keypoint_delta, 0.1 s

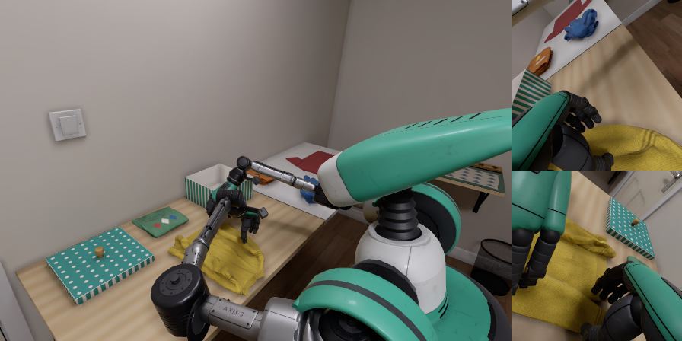R -98 593 879, 0 100 0, -79 0 -61, 43, tips 15 18 124, 21 76 125, 4 75 125, -12 76 122, -28 78 109. L 4 588 769, -1 100 1, -47 1 -88, 45, tips 15 -17 124, 21 -77 125, 4 -77 125, -13 -77 121, -27 -79 109. Base. Camera 648, 2 41 91, 100 -5 0

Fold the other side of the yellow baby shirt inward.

R500500500t500500500i500500500m500500500r500500500l500500500 L503502502499501500499501500t500500500i501500500m500500500r500499500l500500500 B500500500
